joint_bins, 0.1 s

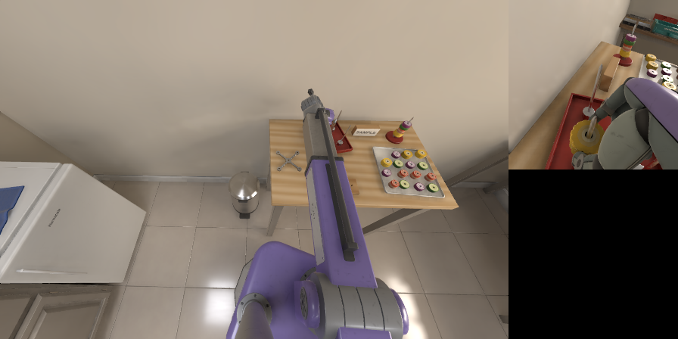R joints -17 86 197 -40 -64 107, 829 134 120, 41 15 -90, 35 -94 0, 20, tips 14 17 122, 16 72 123, 7 33 76, -8 29 68, -17 31 61. Torso joints 706. Base. Camera 20 197 810, 49 19 -85, 36 -93 0

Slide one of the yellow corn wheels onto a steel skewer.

128 123 130 126 131 131 14 128 128 128 128 128 128 128 128 128 128 128 128 128 128 128 128 128 128 128
